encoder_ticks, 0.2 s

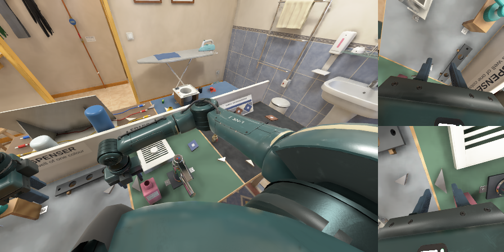R joints 74 5 -98 87 73 -80 85, 398 55 894, 1 0 -100, -1 -100 0, 52. L joints 102 59 -111 110 -87 79 -24, 429 277 1012, 0 0 -100, 96 30 0, 44. Torso joints 475. Base. Camera 101 -40 1407, 63 -35 -69, -48 -88 0
2888,2102,929,3034,2883,1140,3015,52,3213,2722,786,3296,1055,2942,1778,44,475,0,0,2048

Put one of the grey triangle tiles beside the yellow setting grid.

2871,2101,920,3018,2869,1155,3012,47,3213,2722,786,3296,1055,2942,1778,44,475,0,0,2048
